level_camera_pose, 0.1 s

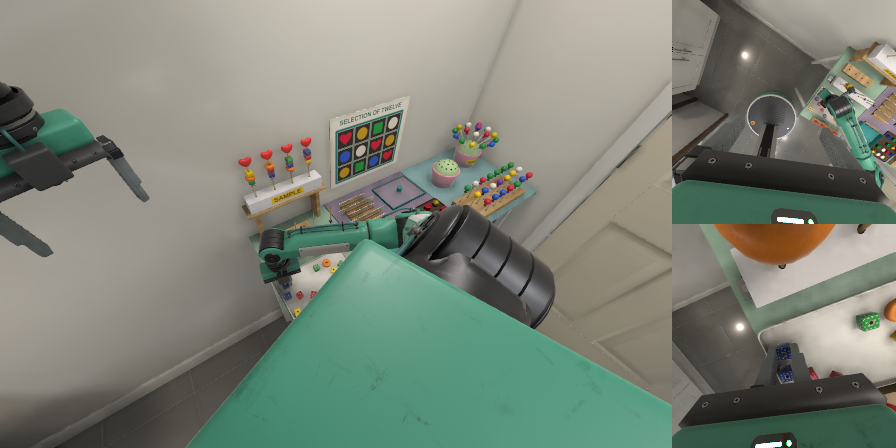R -164 751 399, 0 100 0, 93 0 37, 20. L -323 249 230, 0 100 0, 59 0 80, 110. Camera 775, 0 75 66, 100 0 0
R459688350500600500593500537020 L419562308500600500559500580110

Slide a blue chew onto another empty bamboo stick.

R459688350500600500593500537018
